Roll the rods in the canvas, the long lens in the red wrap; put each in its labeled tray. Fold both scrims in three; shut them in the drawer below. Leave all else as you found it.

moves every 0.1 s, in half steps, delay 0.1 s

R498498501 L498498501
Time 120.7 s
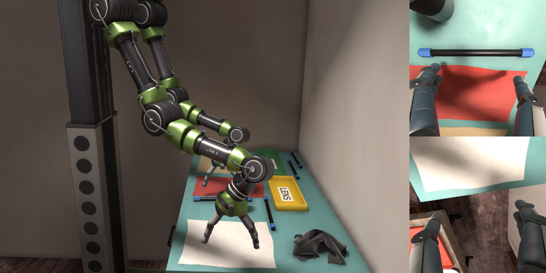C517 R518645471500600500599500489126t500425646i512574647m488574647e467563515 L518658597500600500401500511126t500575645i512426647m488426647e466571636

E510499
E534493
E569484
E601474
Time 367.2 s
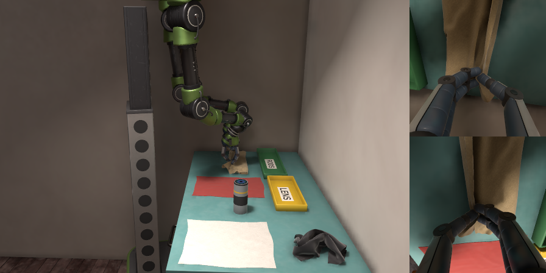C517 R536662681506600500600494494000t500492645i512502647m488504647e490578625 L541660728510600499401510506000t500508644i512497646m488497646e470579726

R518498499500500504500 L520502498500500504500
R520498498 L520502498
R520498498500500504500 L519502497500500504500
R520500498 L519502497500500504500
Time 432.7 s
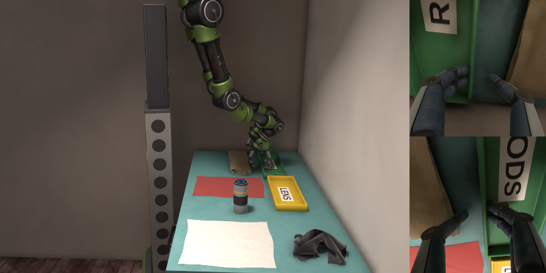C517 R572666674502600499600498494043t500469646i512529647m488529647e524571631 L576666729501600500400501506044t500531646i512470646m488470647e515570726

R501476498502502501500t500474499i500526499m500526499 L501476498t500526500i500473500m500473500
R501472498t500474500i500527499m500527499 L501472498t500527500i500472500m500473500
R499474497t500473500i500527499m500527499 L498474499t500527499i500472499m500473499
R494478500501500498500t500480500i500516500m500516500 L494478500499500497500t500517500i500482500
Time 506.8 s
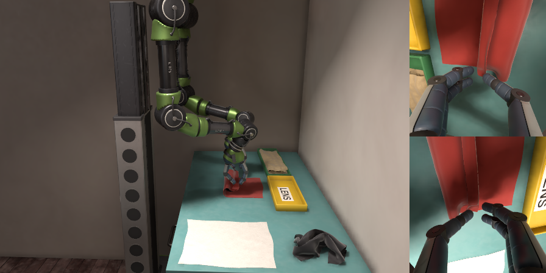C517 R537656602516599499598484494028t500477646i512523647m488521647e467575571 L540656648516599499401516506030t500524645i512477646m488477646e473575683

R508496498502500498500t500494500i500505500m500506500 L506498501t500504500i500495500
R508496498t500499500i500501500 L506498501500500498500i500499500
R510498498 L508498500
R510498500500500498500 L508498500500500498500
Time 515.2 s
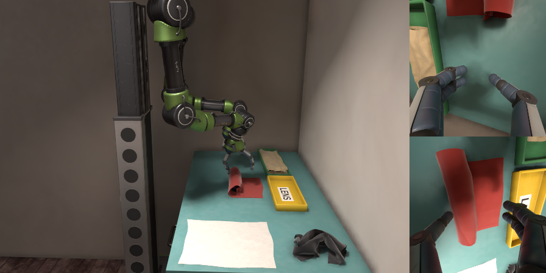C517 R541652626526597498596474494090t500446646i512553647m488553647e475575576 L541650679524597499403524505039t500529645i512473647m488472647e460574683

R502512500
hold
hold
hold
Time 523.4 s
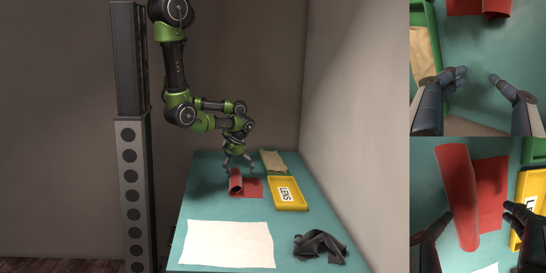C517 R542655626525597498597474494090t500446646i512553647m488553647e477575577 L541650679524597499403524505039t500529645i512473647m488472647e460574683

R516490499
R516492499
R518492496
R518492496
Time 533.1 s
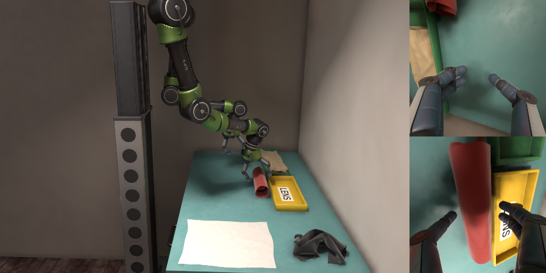C517 R564662625535594498593465494076t500453646i512546647m488546647e491572584 L541650679524597499403524505039t500529645i512473647m488472647e460574683

R500510500
R500504500
hold
hold
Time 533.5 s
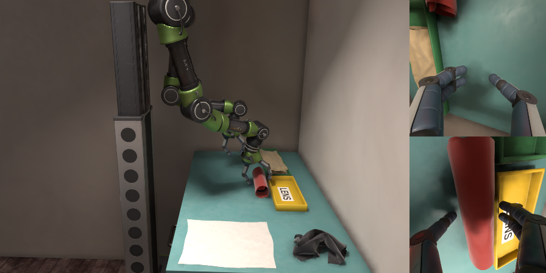C517 R564664625536593498593464494076t500453646i512546647m488546647e492571585 L541650679524597499403524505039t500529645i512473647m488472647e460574683

Rt500504500i500496500m500496500
Rt500505500i500495500m500495500
Rt500505500
Rt500505500i500495500m500495500
Rt500505500i500495500m500495500
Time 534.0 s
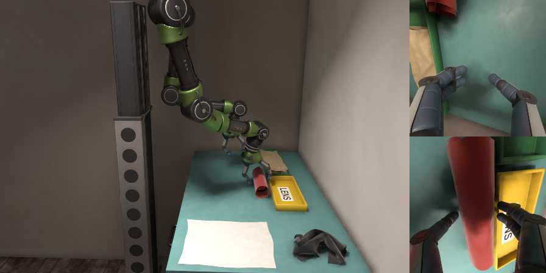C517 R564664625536593498593464494067t500457646i512542647m488542647e492571585 L541650679524597499403524505039t500529645i512473647m488472647e460574683

Rt500505500i500495500m500495500
Rt500505500i500495500m500495500
Rt500505500i500495500m500495500
Rt500505500i500495500m500495500
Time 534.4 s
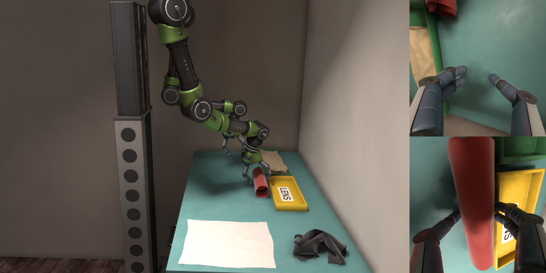C517 R564664625536593498593464494056t500463646i512536647m488536647e492571585 L541650679524597499403524505039t500529645i512473647m488472647e460574683

Rt500505500i500495500m500495500
Rt500501500m500495500
Ri500495500m500494500
Ri500494500
Rt500501499
Rt500501499i500494499m500494499
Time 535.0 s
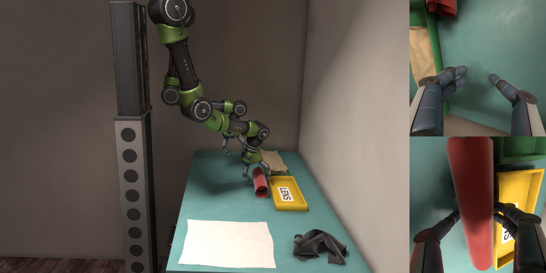C517 R564664625536593498593464494056t500461646i512534647m488534647e492571585 L541650679524597499403524505039t500529645i512473647m488472647e460574683

Rt500501499i500494499m500494499
Rt500501500i500494499m500494499
Rt500501500
Rt500501500m500494500
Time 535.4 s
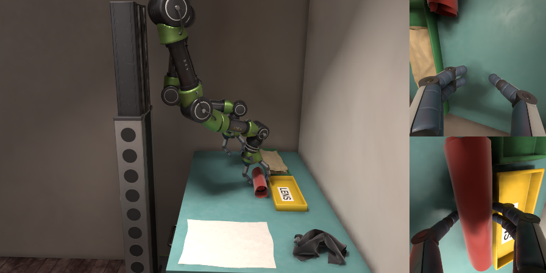C517 R564664625536593498593464494056t500459645i512532647m488532647e492571585 L541650679524597499403524505039t500529645i512473647m488472647e460574683

Rt500501500i500495500
Rt500501500i500495500
Rt500501500i500495500m500500499
Rt500501500i500494500
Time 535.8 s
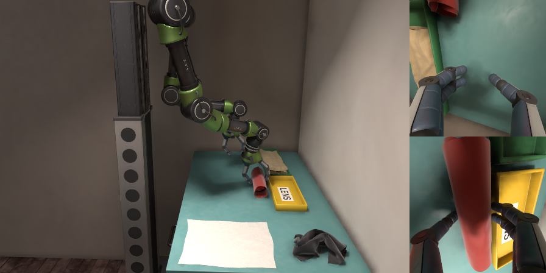C517 R564664625536593498593464494056t500457646i512530647m488530647e492571585 L541650679524597499403524505039t500529645i512473647m488472647e460574683

Rt500509499i500493498m500492498
Rt500519497i500486496m500485497
Rt500527494i500480494m500480495
Rm500480495
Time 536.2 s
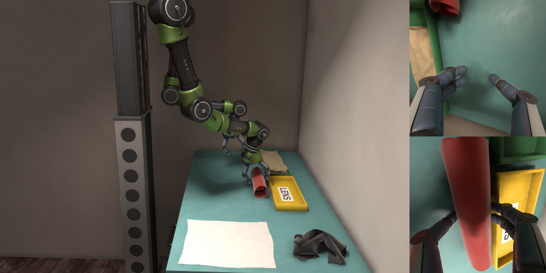C517 R564664625536593498593464494054t500458645i512529646m488529646e492571585 L541650679524597499403524505039t500529645i512473647m488472647e460574683

hold
hold
hold
hold
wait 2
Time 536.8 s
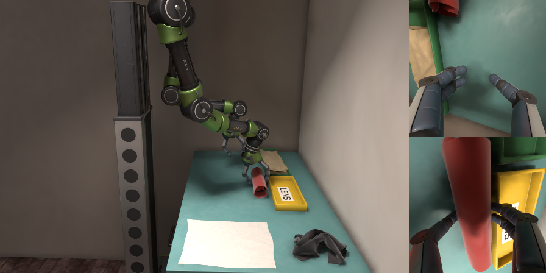C517 R564664625535593498593465494054t500459645i512529646m488530646e492571585 L541650679524597499403524505039t500529645i512473647m488472647e460574683

hold
hold
hold
hold
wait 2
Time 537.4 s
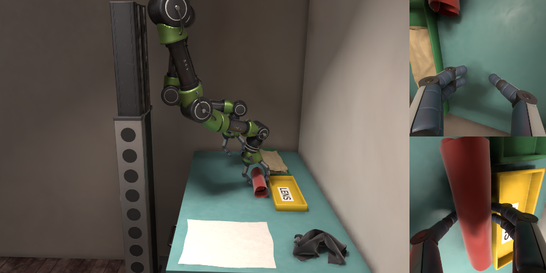C517 R564664625535593498593464494054t500459645i512529646m488530646e492571585 L541650679524597499403524505039t500529645i512473647m488472647e460574683

hold
R498496498
R498494498
R496486499
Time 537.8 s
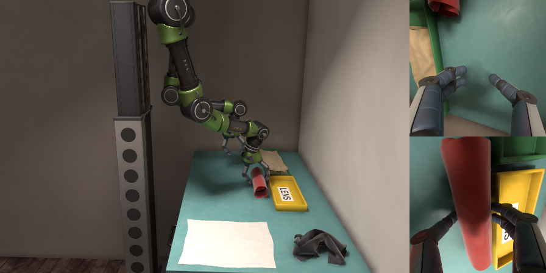C517 R564664624535593498593465494054t500459645i512529646m488530647e492571585 L541650679524597499403524505039t500529645i512473647m488472647e460574683

R496478499
R496470499m500479494
R498468498
R498464498
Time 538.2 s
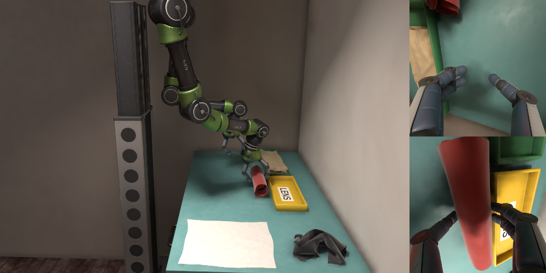C517 R563660624535593498593464494054t500459645i512529646m488530647e490572584 L541650679524597499403524505039t500529645i512473647m488472647e460574683

R499460496
R505452493
R510448488500500498500
R515450483
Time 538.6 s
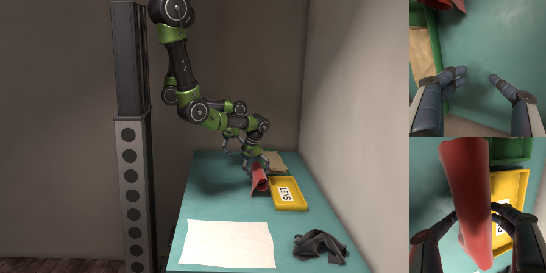C517 R564654623536593498593464494054t500459645i512529646m488530647e488573582 L541650679524597499403524505039t500529645i512473647m488472647e460574683

R516460480500500500500
R523472475501500504500
R532482469501500506500
R543488461500500508500
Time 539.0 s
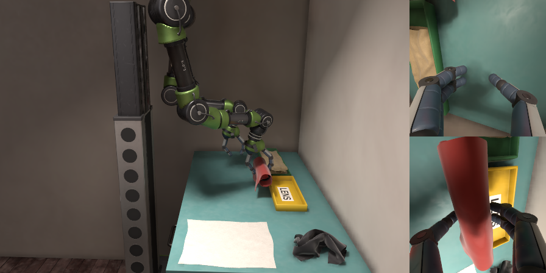C517 R568649619534594499594466494054t500458645i512528646m488530647e490572582 L541650679524597499403524505039t500529645i512473647m488472647e460574683

R552490457500500508500
R556492454500500510500
R558492454500500508500
R556492454500500510500
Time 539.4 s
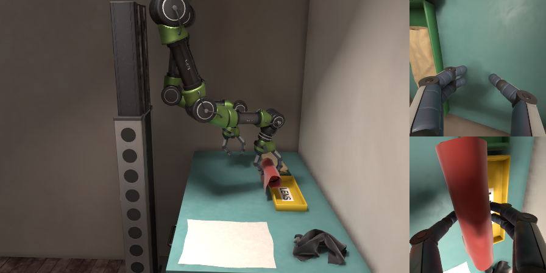C517 R577648612529596499595471494054t500458645i512528646m488530647e499570583 L541650679524597499403524505039t500529645i512473647m488472647e460574683

R553492459500500510500
R552494463500500510500
R551496469500500512500
R550498474500500512500
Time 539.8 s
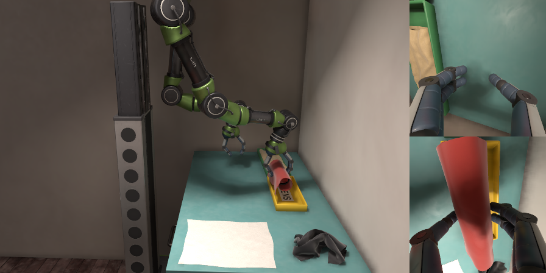C517 R586648606523597499597477494054t500458645i512528646m488530647e510565583 L541650679524597499403524505039t500529645i512473647m488472647e460574683

R548500476500500512500
R537500480500500510500
R525498485
R513496491501500504500
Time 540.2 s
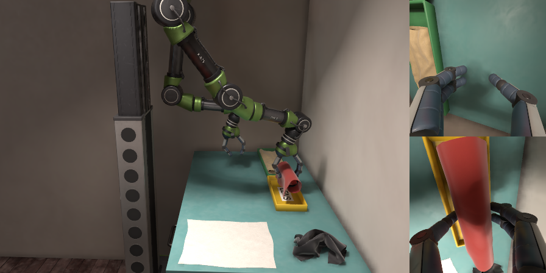C517 R593648602517599500598483494054t500458645i512528646m488530647e523557584 L541650679524597499403524505039t500529645i512473647m488472647e460574683

hold
hold
hold
hold
